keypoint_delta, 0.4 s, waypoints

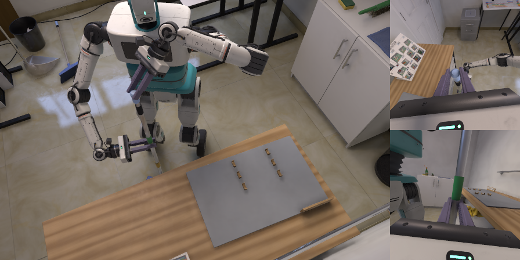R -238 1258 657, 97 0 23, 23 1 -97, 21. L -249 851 650, -56 71 -43, -62 -1 79, 28. Base. Camera 1309, -2 87 50, 100 3 0

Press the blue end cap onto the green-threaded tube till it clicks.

R499500501506501478496500517 L499510501519500476485500520 B500500500
